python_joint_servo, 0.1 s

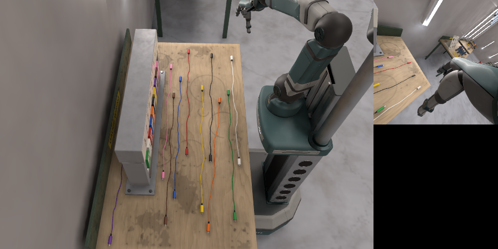R joints 68 -18 131 29 1, 218 -352 405, 0 0 -100, 37 -93 0, 71, tips 15 -12 123, 16 105 124, 6 44 79. Torso joints 703. Base. Camera 433 794 1340, 2 -54 -84, -100 -3 0
arm.servo_j([1.188, -0.310, 2.293, 0.514, 0.009])
arm.gripper.move(0.071)
arm.move_thumb(0.015, -0.012, 0.123)
arm.move_index(0.016, 0.105, 0.124)
arm.move_middle(0.006, 0.044, 0.079)
torso.move(0.703)
base.move(0.000, 0.000, 0.000)

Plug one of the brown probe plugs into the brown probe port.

arm.move_index(0.015, 0.104, 0.124)
arm.move_middle(0.006, 0.044, 0.074)
